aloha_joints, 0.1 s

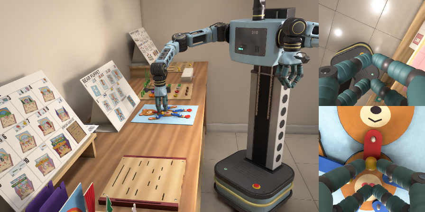R joints 85 25 -105 58 -83 73 -14, 585 -189 809, -2 2 -100, -70 -72 0, 11, tips 19 -14 132, 19 13 131, -19 7 130, -19 -6 130. L joints 94 92 -78 129 -80 102 13, 340 354 1004, 0 0 -100, 91 -41 0, 0, tips 19 7 130, 19 -7 130, -19 -8 131, -19 5 130. Torso joints 661. Base. Camera 1340 888 1343, -53 -77 -37, -81 59 -7
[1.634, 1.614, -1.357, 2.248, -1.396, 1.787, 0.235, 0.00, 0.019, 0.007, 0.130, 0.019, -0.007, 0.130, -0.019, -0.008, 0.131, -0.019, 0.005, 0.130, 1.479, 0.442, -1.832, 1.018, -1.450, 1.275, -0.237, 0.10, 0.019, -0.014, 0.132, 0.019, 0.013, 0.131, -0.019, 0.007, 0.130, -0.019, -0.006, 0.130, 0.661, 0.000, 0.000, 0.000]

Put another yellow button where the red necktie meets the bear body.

[1.634, 1.614, -1.357, 2.248, -1.396, 1.787, 0.235, 0.00, 0.019, 0.005, 0.130, 0.019, -0.003, 0.129, -0.019, -0.005, 0.129, -0.019, 0.001, 0.129, 1.481, 0.443, -1.831, 1.016, -1.448, 1.278, -0.240, 0.00, 0.019, -0.013, 0.131, 0.019, 0.011, 0.130, -0.019, 0.006, 0.129, -0.019, -0.005, 0.129, 0.661, 0.000, 0.000, 0.000]
